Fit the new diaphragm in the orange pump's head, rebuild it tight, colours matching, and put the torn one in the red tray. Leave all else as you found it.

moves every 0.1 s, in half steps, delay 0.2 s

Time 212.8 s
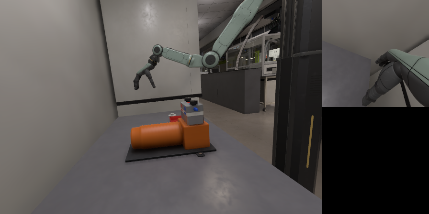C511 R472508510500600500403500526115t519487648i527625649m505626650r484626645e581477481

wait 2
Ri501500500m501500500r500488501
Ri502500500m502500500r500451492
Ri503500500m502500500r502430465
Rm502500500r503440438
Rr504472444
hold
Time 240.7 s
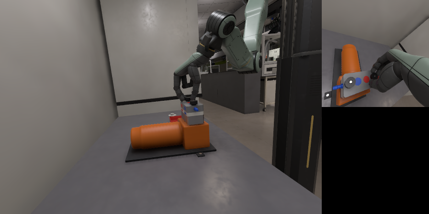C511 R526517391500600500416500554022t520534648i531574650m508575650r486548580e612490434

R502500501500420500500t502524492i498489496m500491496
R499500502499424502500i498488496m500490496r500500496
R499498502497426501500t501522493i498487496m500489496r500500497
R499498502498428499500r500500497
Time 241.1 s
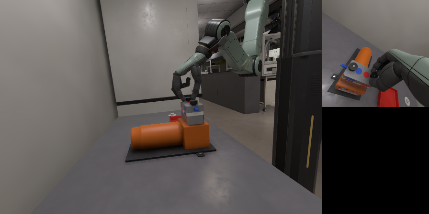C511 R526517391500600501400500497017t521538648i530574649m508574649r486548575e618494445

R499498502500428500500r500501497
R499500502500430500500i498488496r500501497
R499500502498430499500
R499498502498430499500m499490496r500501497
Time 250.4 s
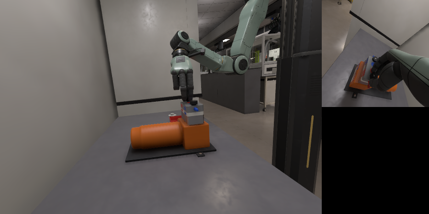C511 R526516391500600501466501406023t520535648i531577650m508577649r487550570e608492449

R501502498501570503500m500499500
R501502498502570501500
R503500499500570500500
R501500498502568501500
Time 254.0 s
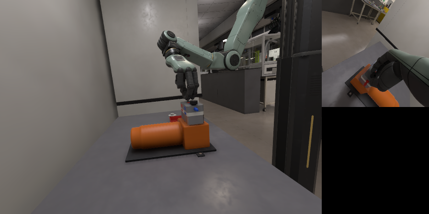C511 R526515391499600500530500405017t519538648i531574650m508574649r486552567e590484445

R500486500
R501470498500502500500
R501448494500514500500
R505434484500528500500
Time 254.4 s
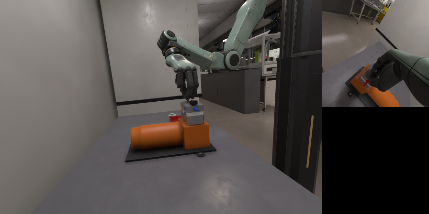C511 R526513391500600500530500405017t519538648i531574650m508574649r486552567e589483445

R509448459500538500500
R515474434500546500500
R520508418500546500500
R523536411500540500500
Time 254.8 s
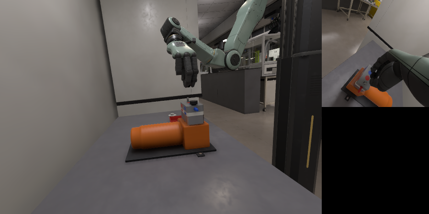C511 R527502385499600500507500400017t519538648i531574650m508574649r486552567e592484442

R522550408500538500500
R521554409499538502500
R522554412499536502500
R523554411499536502500
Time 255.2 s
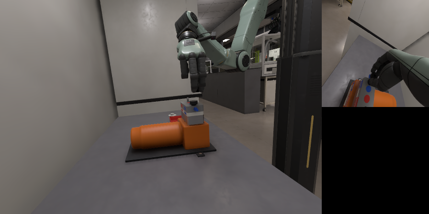C511 R532509365501600501475501403017t519538648i531574650m508574649r486552567e601487436

R521554409499538502500
R521554409499538502500
R521552409498536503500
R522556412498536503500
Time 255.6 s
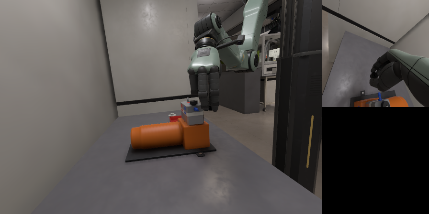C511 R536521345501600501449502414017t519538648i531574650m508574649r486552567e607487429

R520564418499534502500
R518572426499530502500
R514582443499522502500
R511590460499516502500t503523493i498486496
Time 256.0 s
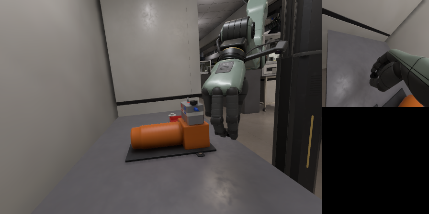C511 R540534326501600501428501431017t519538648i531574650m508574649r486552567e609483418

R506586480499510502500
R503574492499504502500
R500552500
R501530503t502518494i498490496m500493497
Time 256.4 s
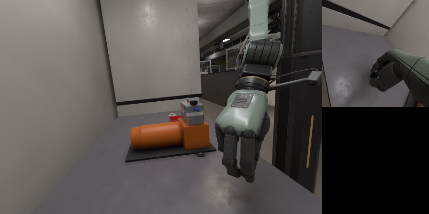C511 R542552318501600501421501439017t520538648i531574650m508574649r486552567e608479412

R501514503t501507498i499496499m500497499
Rt500499500i500501500m500501500
hold
Ri500501500m500501500
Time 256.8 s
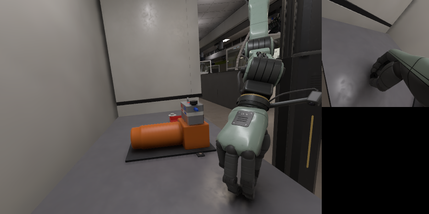C511 R542558318500600500421500439019t519537648i531574650m508574649r486552567e608478411

Rt500500499i500501500m500501500
Rt500499500i500502500m500502500
hold
Rt500499500i500503500
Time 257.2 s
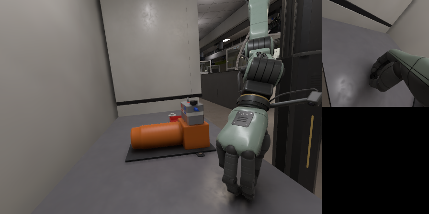C511 R542558318500600500421500439022t519535648i531576650m508576650r486552567e608479411

Rt500496500i500508500m500504500r500499503
R500498500t500493500i500510500m500506500r500498506
Rt500495500i499509499r500499506
R500498500i499503500r500499507
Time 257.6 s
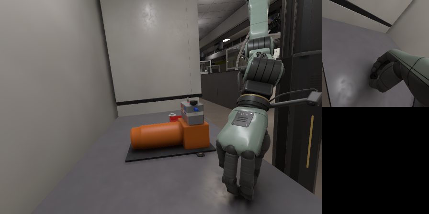C511 R542558318500600500421500439029t519532648i531581650m508579649r487551569e608479411

Ri500498500r500499506
Rr500498505
R500498500r500499503
R500482500
